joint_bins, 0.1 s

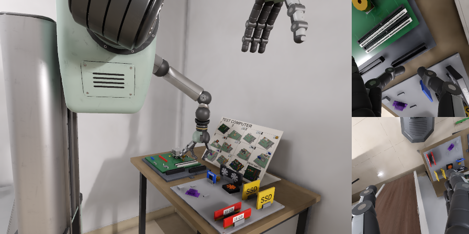R joints 157 31 -116 119 -74 55 82, 385 -143 573, 0 0 -100, 0 100 0, 126, tips 0 -75 145, 23 74 147, 0 74 147, -23 74 147. L joints 77 67 -109 95 -59 -8 -80, 446 438 84, 0 0 -100, 95 -30 0, 22, tips 0 22 144, 23 -100 131, 0 -18 145, -23 -101 131. Torso joints 902. Base. Camera 91 -561 482, 21 96 -18, 98 -20 5

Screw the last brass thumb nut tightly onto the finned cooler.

128 128 128 128 128 128 128 255 128 128 128 128 128 128 128 128 128 128 128 128 128 121 128 127 129 125 119 65 128 128 128 128 128 128 128 128 128 128 128 128 128 128 128 128
